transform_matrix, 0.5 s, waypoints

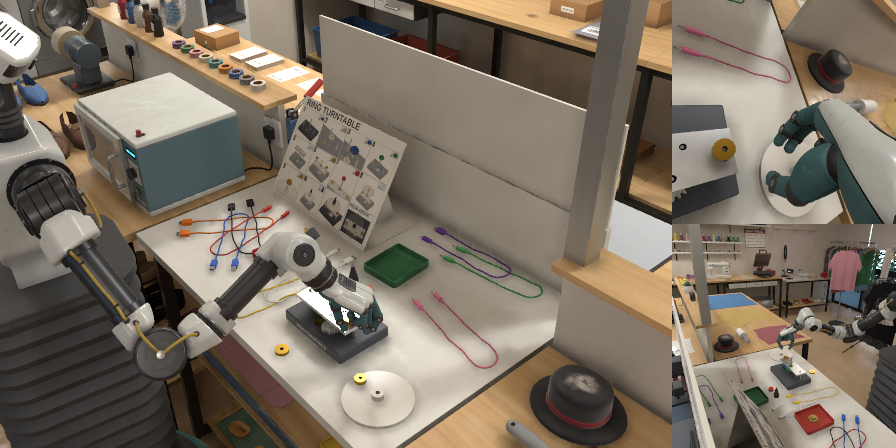R 481 -471 975, -1 -1 -100, 83 -55 0, 29, tips 15 25 124, 24 69 125, 6 69 125, -10 40 66, -21 39 59. Camera -84 -1423 1955, 41 73 -55, 86 -51 -5
matrix: 0.551 0.834 -0.008 0.481 0.834 -0.551 -0.008 -0.471 -0.011 -0.002 -1.000 0.975; gripper: 0.029; thumb: 0.015 0.025 0.124; index: 0.024 0.069 0.125; middle: 0.006 0.069 0.125; ring: -0.010 0.040 0.066; little: -0.021 0.039 0.059

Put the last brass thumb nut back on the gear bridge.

matrix: -0.089 0.996 -0.005 0.459 0.996 0.089 -0.004 -0.516 -0.004 -0.005 -1.000 0.933; thumb: 0.015 0.024 0.124; ring: -0.011 0.040 0.066; little: -0.021 0.039 0.060
